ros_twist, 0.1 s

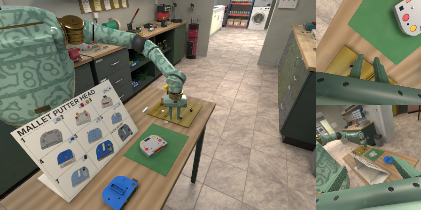R 347 -283 432, 23 94 -26, 95 -28 -14, 110. L 447 506 73, 0 0 -100, -68 -74 0, 26. Base. Camera 939 -11 622, -64 53 -56, 65 76 -1

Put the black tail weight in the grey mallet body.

right_twist: {linear: {x: 0.000, y: 0.000, z: 0.000}, angular: {x: 0.00, y: 0.00, z: 0.00}}
right_gripper: {position: 0.110}
left_twist: {linear: {x: -0.066, y: 0.166, z: -0.023}, angular: {x: -0.01, y: -0.01, z: 0.73}}
left_gripper: {position: 0.026}
cmd_vel: {linear: {x: 0.000, y: 0.000}, angular: {z: 0.00}}
